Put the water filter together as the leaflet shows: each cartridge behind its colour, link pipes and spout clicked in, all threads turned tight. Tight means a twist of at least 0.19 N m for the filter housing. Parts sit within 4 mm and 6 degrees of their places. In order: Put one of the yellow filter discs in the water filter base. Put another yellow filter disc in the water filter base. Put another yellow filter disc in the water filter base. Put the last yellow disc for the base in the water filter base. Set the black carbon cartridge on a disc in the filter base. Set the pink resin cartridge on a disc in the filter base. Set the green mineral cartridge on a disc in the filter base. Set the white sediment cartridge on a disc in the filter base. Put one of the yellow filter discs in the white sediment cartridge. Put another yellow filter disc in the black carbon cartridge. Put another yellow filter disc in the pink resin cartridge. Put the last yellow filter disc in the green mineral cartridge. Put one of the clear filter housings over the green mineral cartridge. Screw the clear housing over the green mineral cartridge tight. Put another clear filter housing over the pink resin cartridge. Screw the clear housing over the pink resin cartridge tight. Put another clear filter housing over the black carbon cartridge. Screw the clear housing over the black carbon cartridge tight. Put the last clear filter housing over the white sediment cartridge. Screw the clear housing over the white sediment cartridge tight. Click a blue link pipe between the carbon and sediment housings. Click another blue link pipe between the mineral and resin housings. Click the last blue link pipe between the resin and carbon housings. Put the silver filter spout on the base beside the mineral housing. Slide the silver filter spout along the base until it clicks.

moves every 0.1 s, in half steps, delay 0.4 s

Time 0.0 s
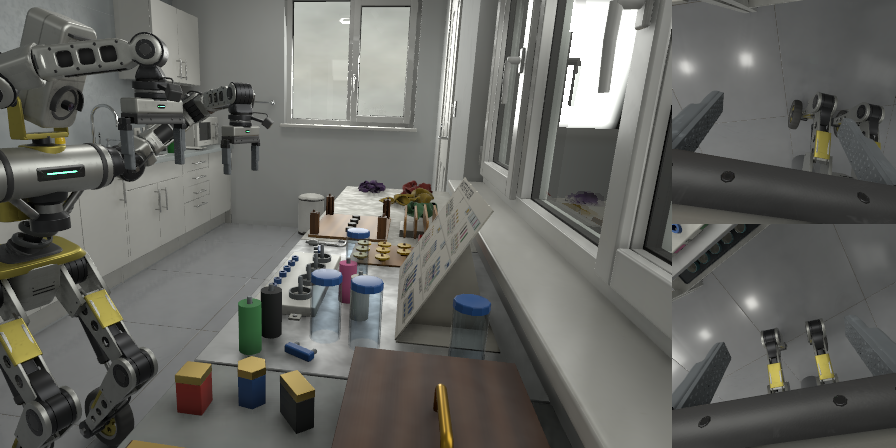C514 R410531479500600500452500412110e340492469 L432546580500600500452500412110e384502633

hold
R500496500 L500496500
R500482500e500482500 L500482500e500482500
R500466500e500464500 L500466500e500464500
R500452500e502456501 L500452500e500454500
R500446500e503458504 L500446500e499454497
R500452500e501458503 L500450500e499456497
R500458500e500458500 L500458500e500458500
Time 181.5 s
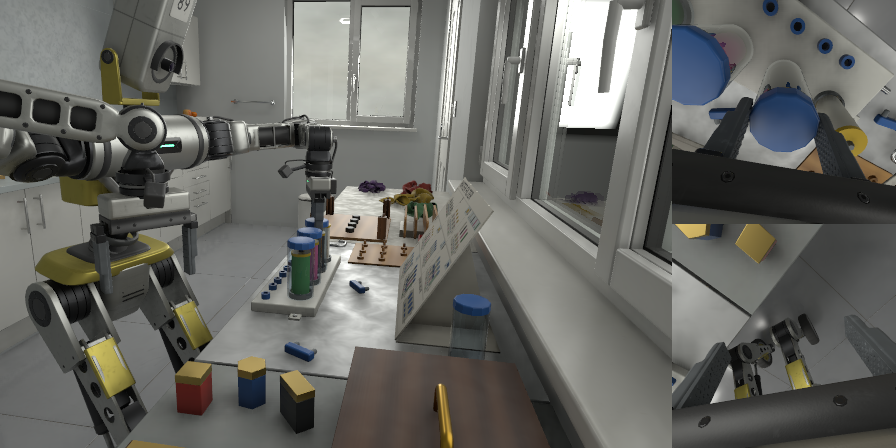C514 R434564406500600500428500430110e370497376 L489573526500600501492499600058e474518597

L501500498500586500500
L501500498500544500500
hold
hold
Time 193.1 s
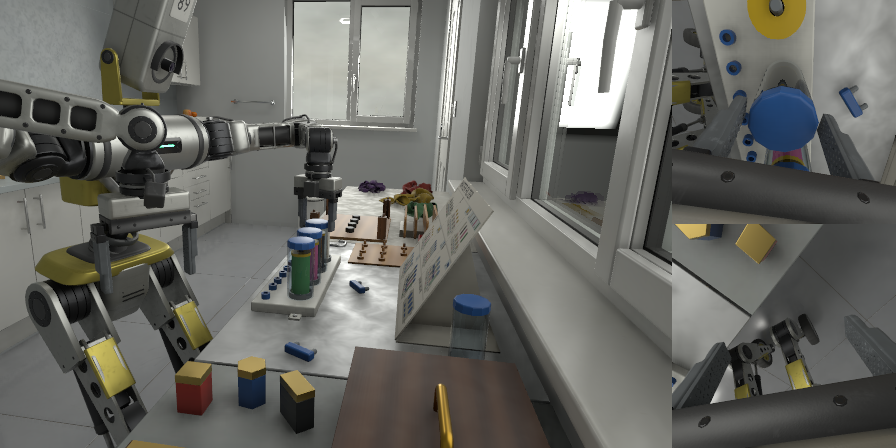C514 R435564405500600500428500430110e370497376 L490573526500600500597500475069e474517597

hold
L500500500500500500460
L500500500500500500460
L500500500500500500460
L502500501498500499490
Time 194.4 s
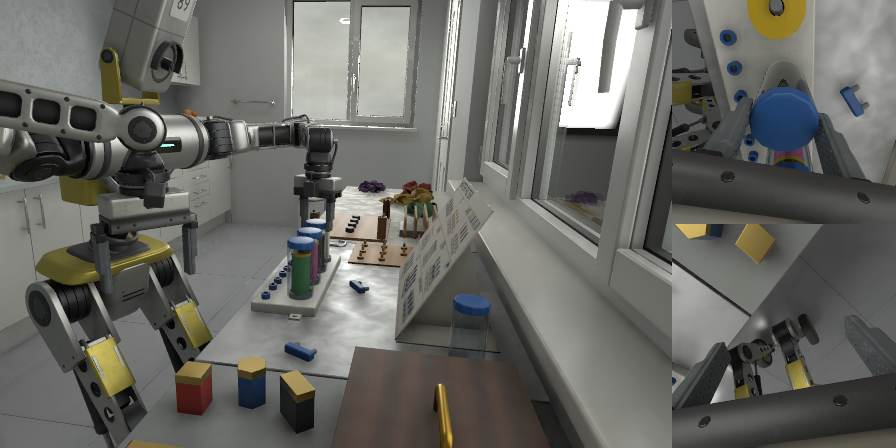C514 R434564405500600500428500430110e370497376 L489573526499600500586501449059e474518597

L503500499498604499500
L503500499498604499500
L503500499498604499500
L503500499498606499500
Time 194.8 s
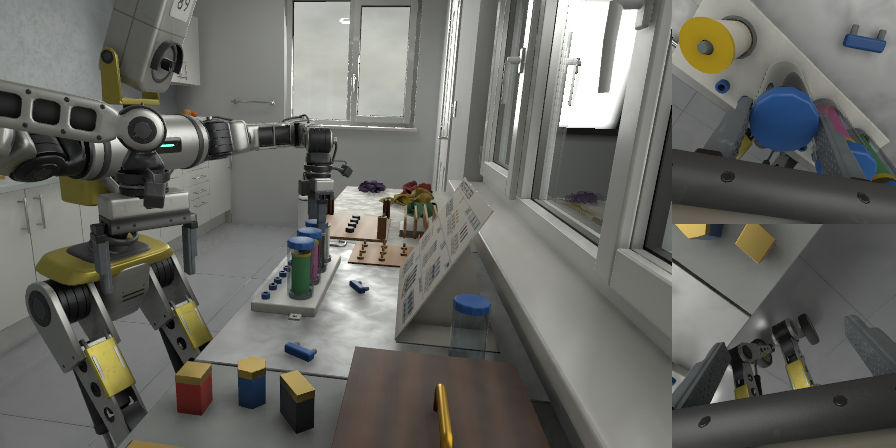C514 R434564405500600500428500430110e370497376 L489574526499600500526501403059e474518597

L503500499498606499500
L503500499498604499500e498496499
L502500496498604499500
L502500496500604500500
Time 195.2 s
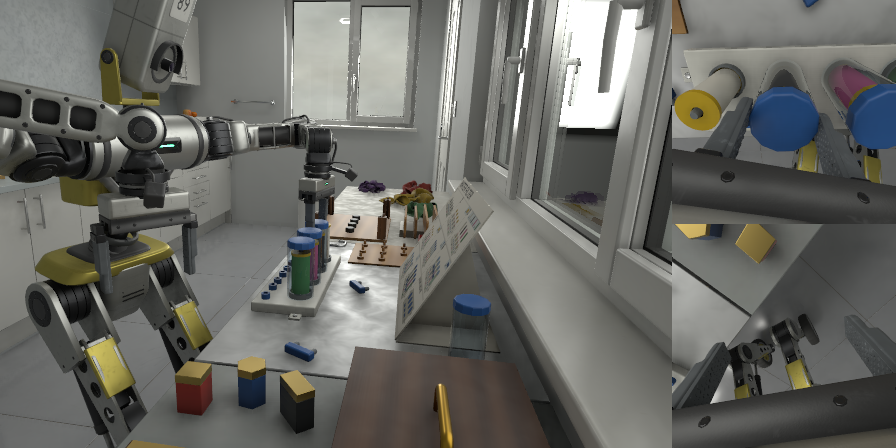C514 R434564405500600500428500430110e370497376 L489574527500600501452500412059e474518597

L501500498500604500500
L501500498500604500500
L501500498500604500500
L501500498500604500500e499492497
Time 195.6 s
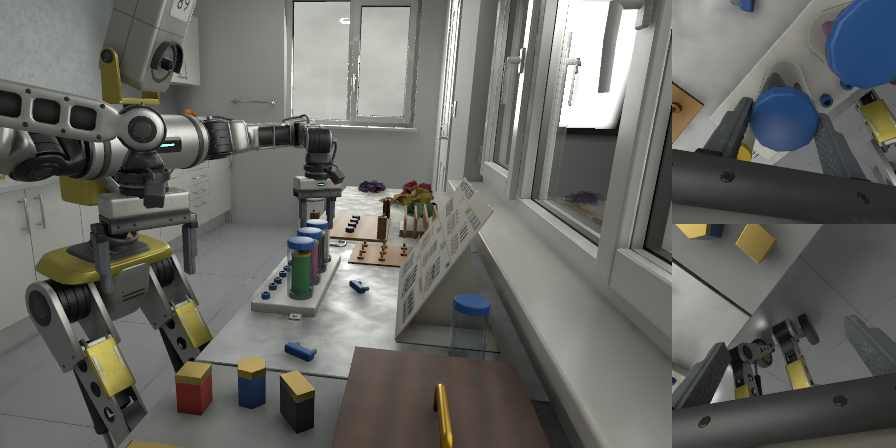C514 R435564406500600500428500430110e370497376 L489574527500600501404500471059e474518597

L501500498500598500500
L501500498500564500500
hold
hold
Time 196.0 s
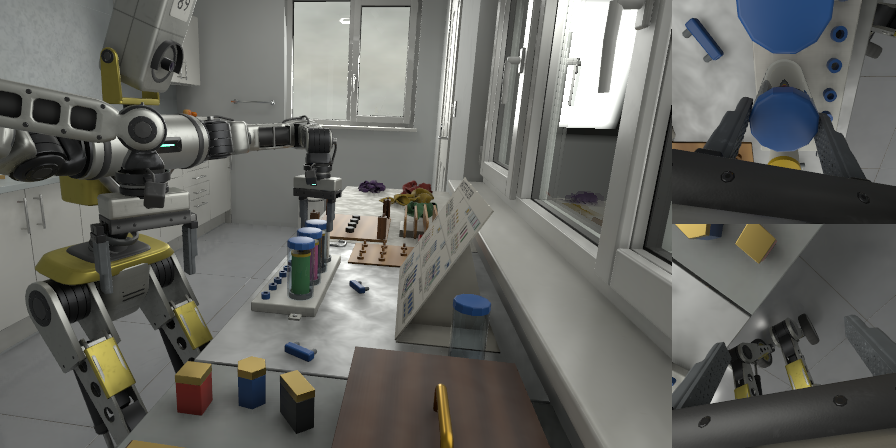C514 R434564406500600500428500430110e370497376 L490574527500600500411500545059e474518597

hold
L501500498500506500510
hold
hold
hold
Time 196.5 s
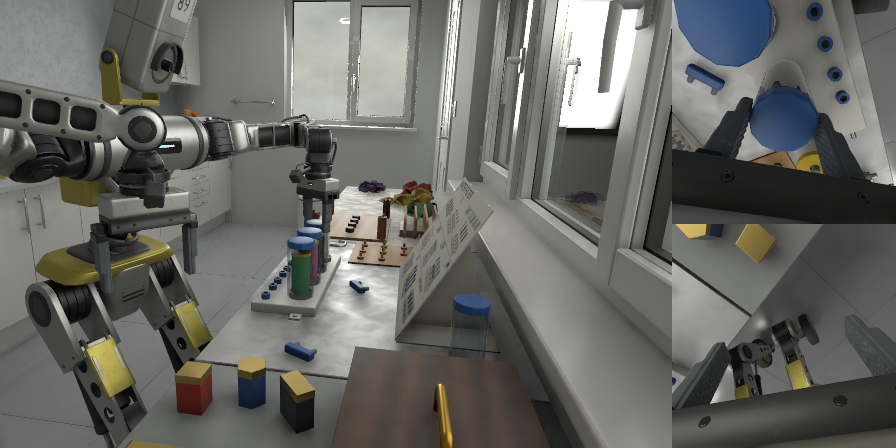C514 R435564406500600500428500430110e370497376 L490574527500600500432500573059e474518597

L498492499
L498476499
L500462500
L500456500
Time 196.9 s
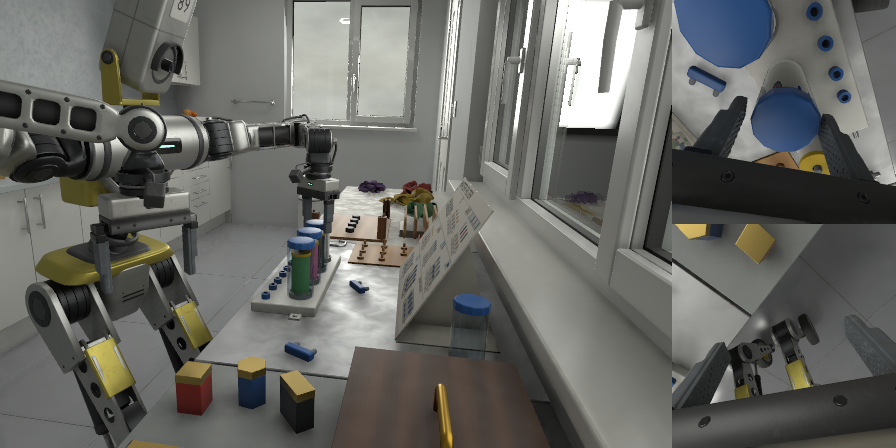C514 R435564405500600500428500430110e370497376 L490574526500600500434500575069e474517597

L499464502500476500500
L500482500500434500500
L500496500499404502500
L500502500499396502500
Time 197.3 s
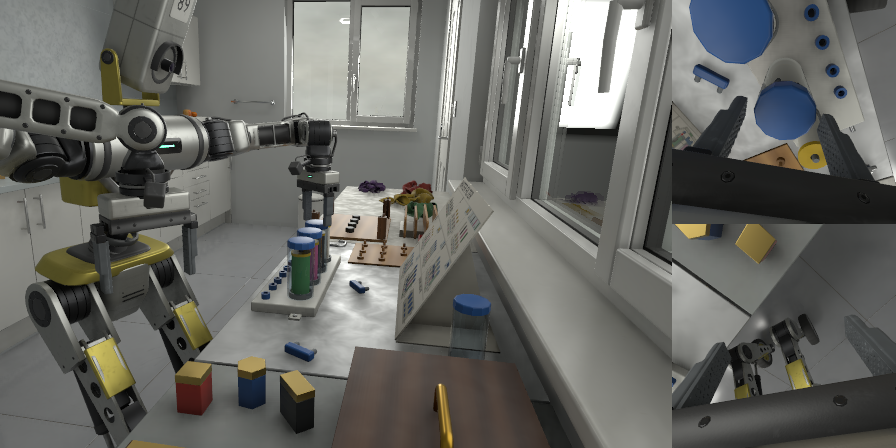C514 R434564405500600500428500430110e370497376 L490568526500600500434500575069e474517597

L500502500500394500500
L500500500500394500500
L500500500500394500500e499494502
L500500500500394500500
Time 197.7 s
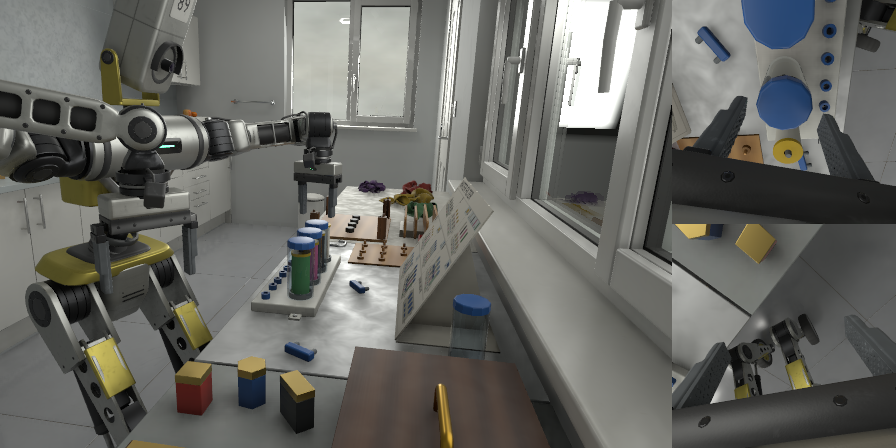C514 R435564405500600500428500430110e370497376 L490565526500600500403500524069e474516597

L500496500500412500500
L500490500500440500500
L500486500500462500511
L500488500500474500500
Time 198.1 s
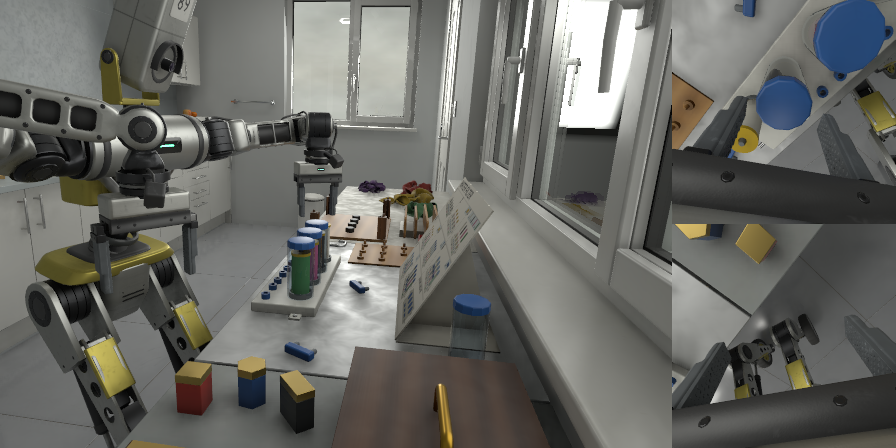C514 R435564405500600500428500430110e370497376 L490565526500600500410500457069e474516597

L500492500500480500500
L500496500500484500500
L500498500500488500500
hold
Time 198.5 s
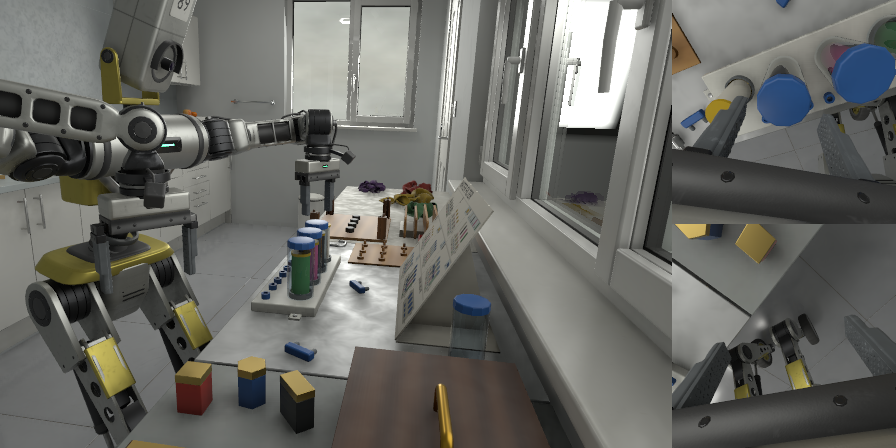C514 R434564406500600500428500430110e370497376 L490563526501600500435501424080e474515596

hold
hold
B499500496
B499500488
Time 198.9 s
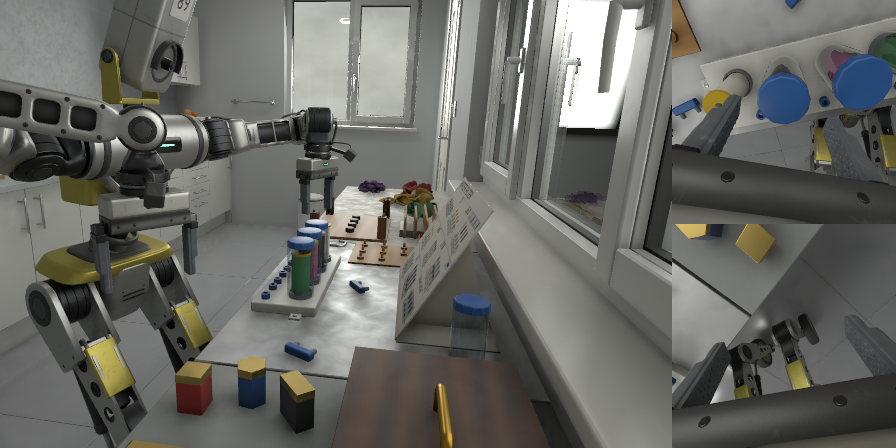C514 R435564405500600500428500430110e370497376 L490562526500600500444501417080e474515596

B500500480
B500500471
L501500498 B500500463
R498500499 B500500456
B500500449
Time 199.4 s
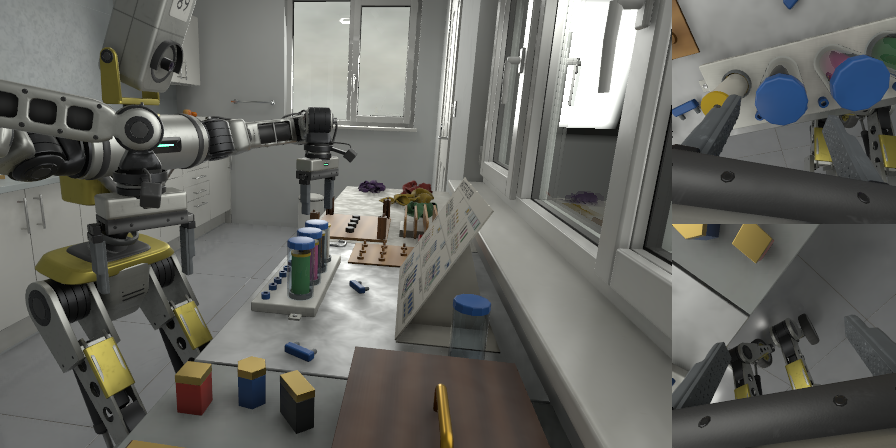C514 R432564405500600500427500432110e366497377 L490562524500600500442501419080e477515593

B500500442
B500500436
B500500431
R498500499 L501500498 B500500427
